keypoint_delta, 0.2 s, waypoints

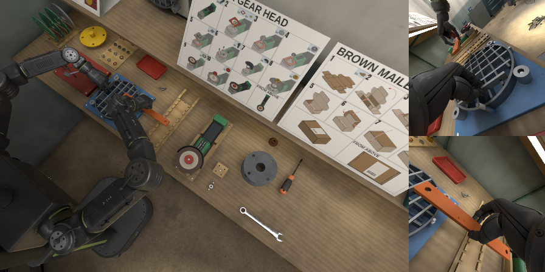R -256 892 459, 1 100 -1, 58 0 82, 22, tips 12 22 104, 20 57 105, 5 58 105, -9 36 47, -18 35 43. L -484 956 595, 10 99 -8, -86 13 50, 0, tips 12 -34 104, 20 -44 106, 5 -45 105, -8 -36 47, -18 -35 43. Base. Camera 1013, 2 94 34, 100 -2 0

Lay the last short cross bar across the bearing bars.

R500498500508500512491500488t503526490i498486496m500488495r500500500l500500500 L499507500500500501500500501t508465478i494522488m499520486r500500500l500500500 B500500500
